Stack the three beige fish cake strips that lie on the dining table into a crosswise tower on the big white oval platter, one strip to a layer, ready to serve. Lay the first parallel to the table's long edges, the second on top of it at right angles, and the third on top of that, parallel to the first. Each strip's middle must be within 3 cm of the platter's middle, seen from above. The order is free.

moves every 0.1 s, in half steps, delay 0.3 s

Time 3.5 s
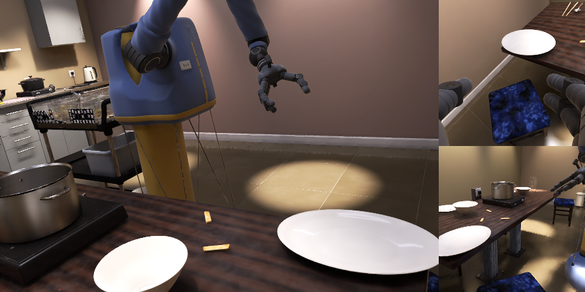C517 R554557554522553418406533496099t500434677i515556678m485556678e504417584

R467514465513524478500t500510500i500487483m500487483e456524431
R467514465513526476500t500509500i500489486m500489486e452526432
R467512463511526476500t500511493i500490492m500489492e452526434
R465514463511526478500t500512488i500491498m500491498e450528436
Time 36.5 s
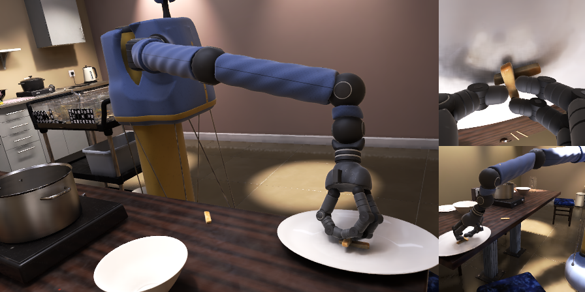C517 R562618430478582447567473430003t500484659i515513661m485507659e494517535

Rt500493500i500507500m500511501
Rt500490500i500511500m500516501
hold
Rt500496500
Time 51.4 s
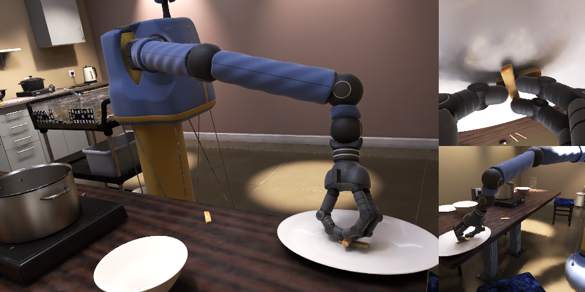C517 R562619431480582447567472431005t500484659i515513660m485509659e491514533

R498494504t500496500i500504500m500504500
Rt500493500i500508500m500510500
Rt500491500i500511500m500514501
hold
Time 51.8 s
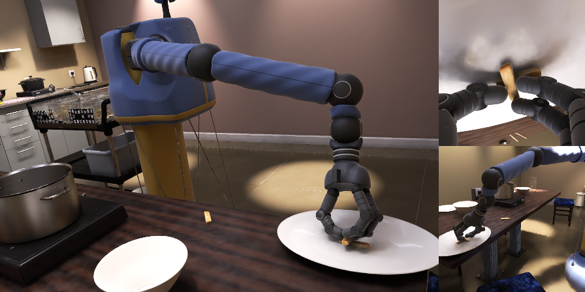C517 R562619431480582447567472432009t500482659i515515660m485512659e491514533

hold
hold
hold
hold
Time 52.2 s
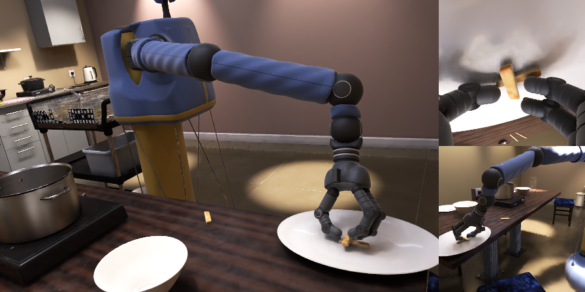C517 R562619431480582447567472431029t500473659i515525660m485525660e491514533

hold
hold
R498494504
R498490504
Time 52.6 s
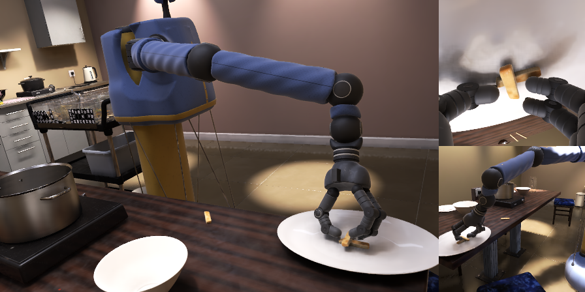C517 R562619431480582447567472431031t500473659i515526660m485525660e491514533

R496486504
R496482504
R496478504
R488464510500498502500
R475454519500494502500
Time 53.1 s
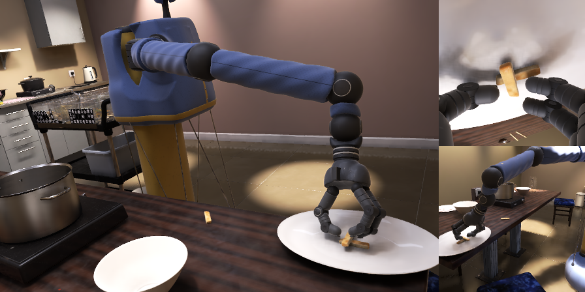C517 R562617431480582447567472432031t500473659i515526660m485525660e490513533

R457456527498490502500
R441460536498486502500e404458455
R431468544498484504500
R420472553498482504500
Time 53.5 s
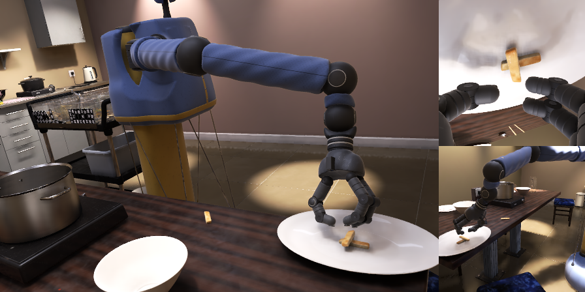C517 R557609434482581445571472435031t500473659i515526660m485525660e478506526

R414478557498478504500
R410482557500478504500e377482470
R408488559500478506500e383488478
R408490559500478506500e383492484
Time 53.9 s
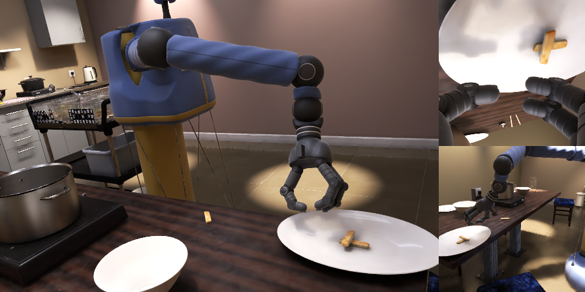C517 R542603445488580441580472447031t500473659i515526660m485525660e451497516

R408494557502478506500e382496490
R408498557504478506500
R408500559504478504500
R408504559504478504500
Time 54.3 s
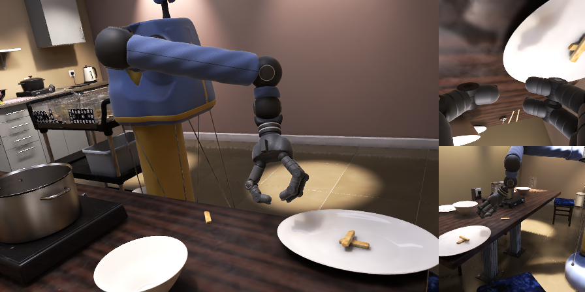C517 R522602457496579439589475461031t500473659i515526660m485525660e425494513

R410506557506478504500e380516510
R410510555506478506500e381514518
R410514557506478506500
R410522557506478506500
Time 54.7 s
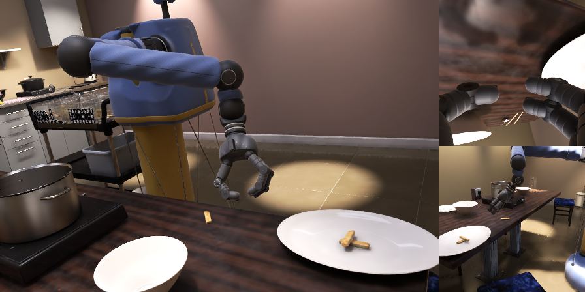C517 R503603469504581441594478476031t500473659i515526660m485525660e398497514

R420526551506480504500
R435532540506484504500
R455532528506488502500
R477528517504494502500
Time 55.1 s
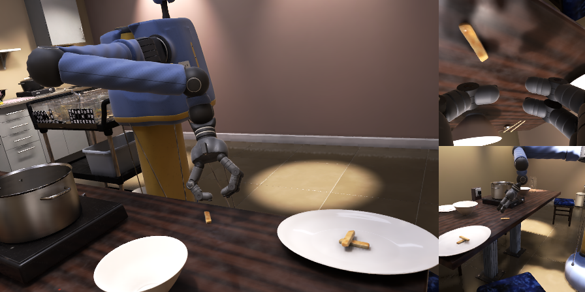C517 R485607481510583445598482491031t500473659i515526660m485525660e373502520

R488520510
hold
hold
hold
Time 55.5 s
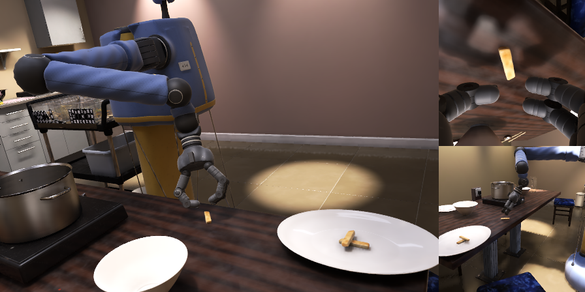C517 R479614484512585448599484496031t500473659i515526660m485525660e366505522

R498496502
R500500502
R500504500
R500506500500502500500
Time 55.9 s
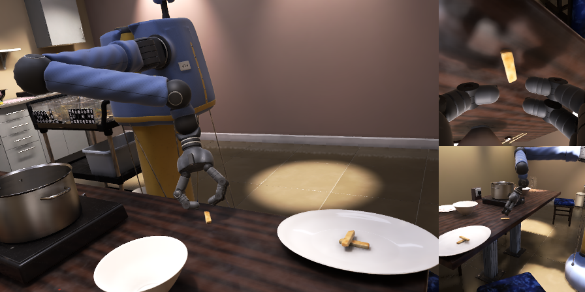C517 R478614484512585448599484495031t500473659i515526660m485525660e365505523

R498508500
R498508500500502498500
R498508500
R500506500
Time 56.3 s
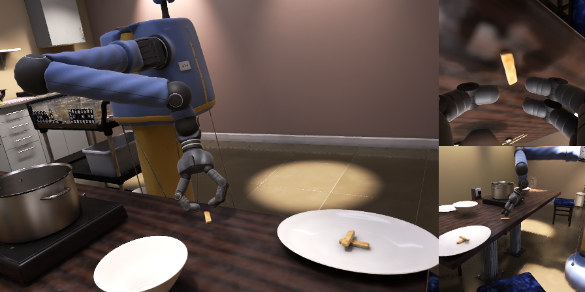C517 R478616484511585448598484495031t500473659i515526660m485525660e366505522

R500506502
R500506502
R500508502
R500508502
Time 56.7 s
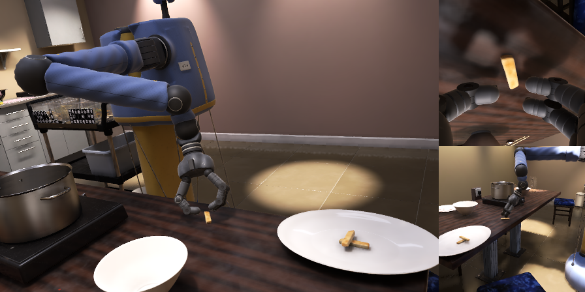C517 R478618484512585448598483494031t500473659i515526660m485525660e366505522

R498508502
R498508504
R500508504
R500506502
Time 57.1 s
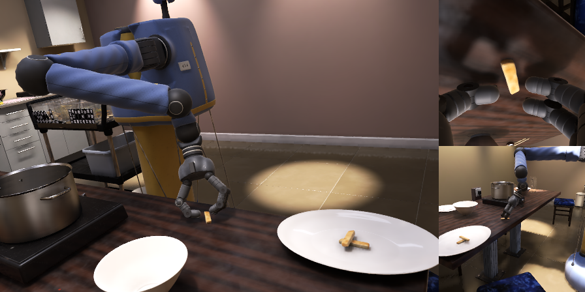C517 R478621483512585448598483494031t500473659i515526660m485525660e367506522

R500506502
R500496502
hold
hold
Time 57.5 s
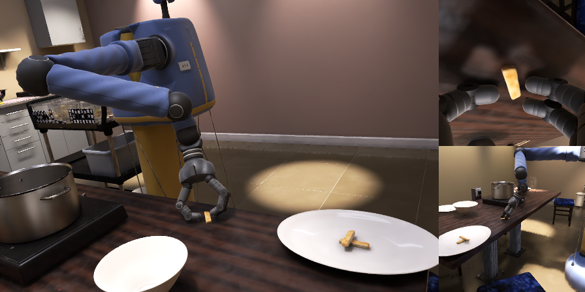C517 R478623483512585448598483494030t500473658i515526660m485525660e367506522

R498496504
hold
hold
Rt500503500i500498500m500498500
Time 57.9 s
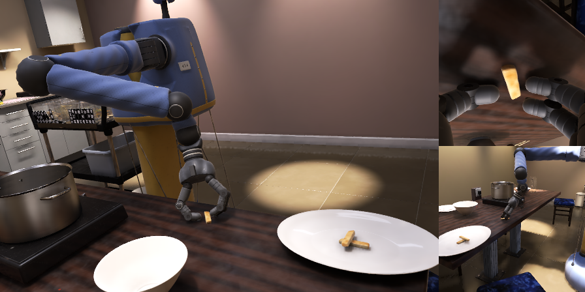C517 R478623483512585448598483494030t500473658i515526660m485525660e367506522

Rt500506500i500495500m500495500
Ri500495500m500495500
Rt500504500i500495500m500495500
Rt500502500i500495500m500495500
Rt500502500i500495500m500495500
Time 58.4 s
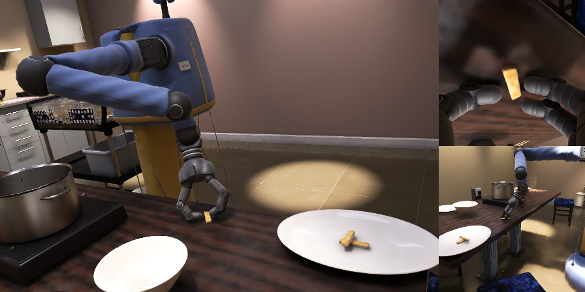C517 R478623484512585448598483494022t500478659i515523660m485522660e367506522

Rt500503500i500495500m500495500
Rt500503500i500495500m500495500
Rt500504500i500495500m500495500
Rt500504500i500495500m500495500
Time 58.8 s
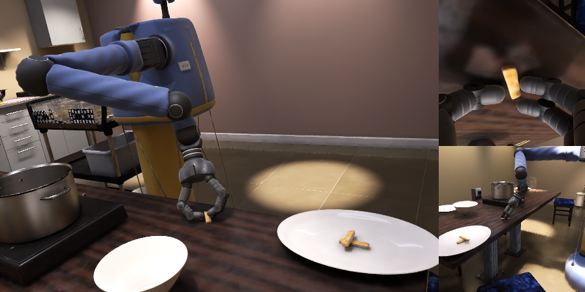C517 R478622484512585448598483494014t500480659i515518660m485516660e367506522

Rt500504500i500495500m500495500
Rt500499500i500499500m500495500
Rt500501498i500498499m500500499
Rt500502498m500501499
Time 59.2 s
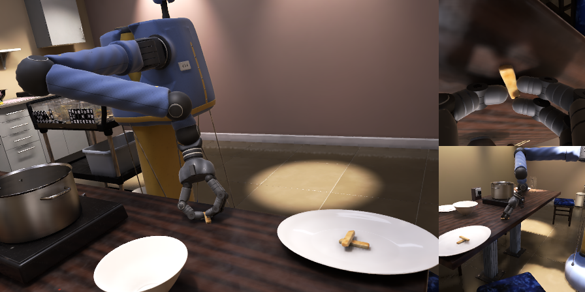C517 R478622484512585448598483494006t500484659i515515660m485510660e367506522

Rt500504498i500497499m500500499
Rt500503499
hold
hold
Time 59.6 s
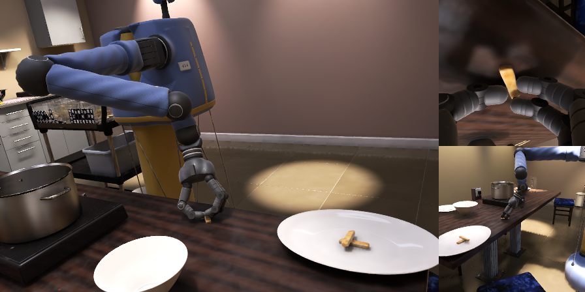C517 R478622484512585448598483494006t500484659i515515660m485509659e367506522

R502486502
R506470498
R520454489498496500500
R535446479496490502500
R557446466494484502500
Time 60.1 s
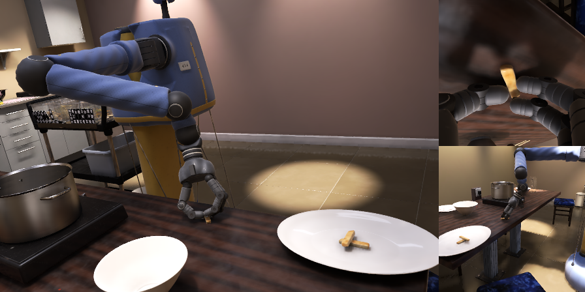C517 R478621483512585448598483494004t500484659i515514660m485508659e367506522

R573450457494480502500
R580458451494478502500
R582466449494478500500e546484486
R584472447492476500500
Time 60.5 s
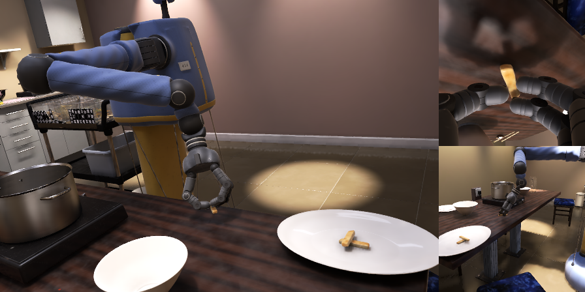C517 R488611477516583447599484503004t500484659i515514660m485508659e372504520

R586474447492476500500
R586480447494476500500
R586484447494476500500
R586486447494476500500i500496498e560496488
